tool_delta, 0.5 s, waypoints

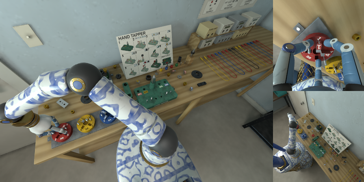R -434 627 187, 6 100 6, 72 -9 69, 52, tips 0 -22 147, 20 12 147, -49 28 147. Base. Head -22 55. Camera 676, 0 82 57, 100 0 0

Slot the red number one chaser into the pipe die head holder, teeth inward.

R500505459500500500499t500488500i508504500m520488500 B500500500
